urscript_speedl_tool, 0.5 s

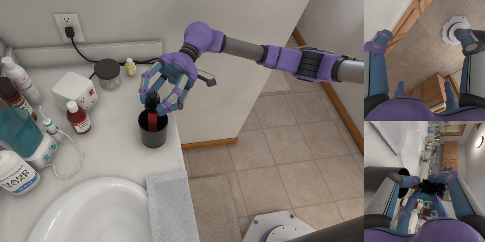R -31 612 433, -49 22 -85, -69 -69 22, 39, tips 0 -28 178, 31 -3 179, -4 31 179, -28 1 178. L 382 528 -340, 0 100 0, -18 0 98, 195, tips 0 110 179, 110 0 179, 0 -110 179, -110 0 179. Camera 1727, 7 85 53, 100 -8 0

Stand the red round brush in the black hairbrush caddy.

speedl(in_tool([0.025, 0.024, -0.030, 0.08, -0.08, 0.00]), a=5) # right
rq_move(104) # right
set_thumb([0.000, -0.077, 0.003]) # right
set_index([0.070, 0.004, 0.000]) # right
set_middle([0.004, 0.069, 0.000]) # right
set_ring([-0.077, -0.003, 0.003]) # right
speedl(in_tool([0.000, 0.000, 0.000, 0.00, 0.00, 0.00]), a=5) # left
rq_move(0) # left
set_thumb([0.000, 0.000, 0.000]) # left
set_index([0.000, 0.000, 0.000]) # left
set_middle([0.000, 0.000, 0.000]) # left
set_ring([0.000, 0.000, 0.000]) # left
